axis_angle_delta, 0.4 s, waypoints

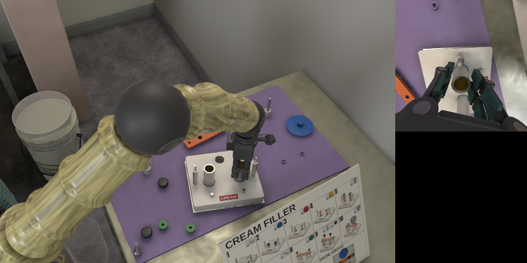R 681 -443 97, 0 0 -100, -90 -43 0, 40. Base. Camera 27 -761 1132, 51 38 -77, 59 -81 0

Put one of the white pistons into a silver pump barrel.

position: 0.9 0.2 5.3; rotation: -0.43 0.90 0.06 0.1
base: 0.0 0.0 0.0
